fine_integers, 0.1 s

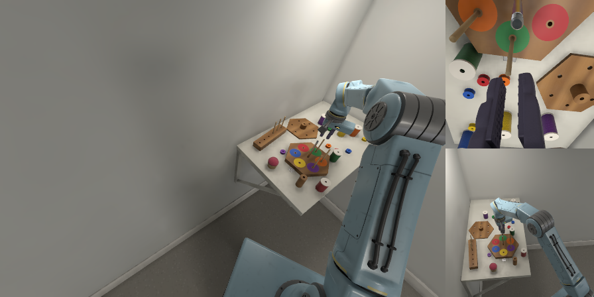R 673 52 136, 0 0 -100, 16 99 0, 14. Base. Camera 10 218 656, 59 28 -76, 43 -90 0
67273,5225,13604,2541,31312,78,1401,0,0,0

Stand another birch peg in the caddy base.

67648,9330,15334,800,31373,-40,1836,1,-4,3
